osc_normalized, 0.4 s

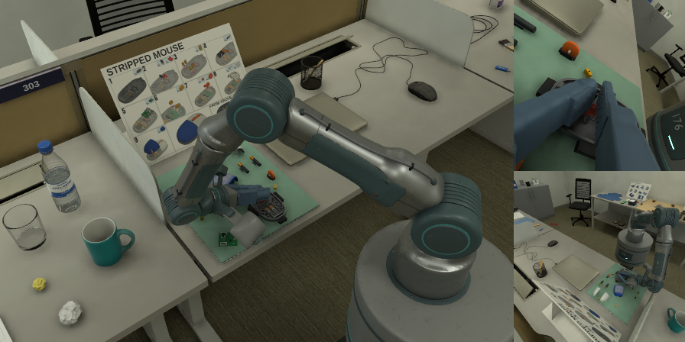R 467 117 35, -4 -92 -39, -95 -8 29, 5. Base. Camera -283 645 981, 60 -41 -69, -58 -81 -3

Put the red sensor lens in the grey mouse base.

[-0.005, -0.003, 0.004, -0.002, 0.003, 0.012, 0.86, 0.000, 0.000, 0.000]
